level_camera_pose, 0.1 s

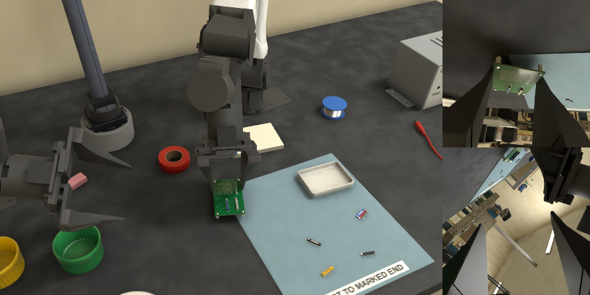R -150 465 426, 97 24 8, 6 -53 84, 75. L 9 538 512, 6 86 -50, 100 -2 7, 49. Camera 564, 0 66 75, 100 0 0
R463616356597524508506447584075 L502635378506586450600498507049

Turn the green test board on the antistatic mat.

L501635377518586452595498531046
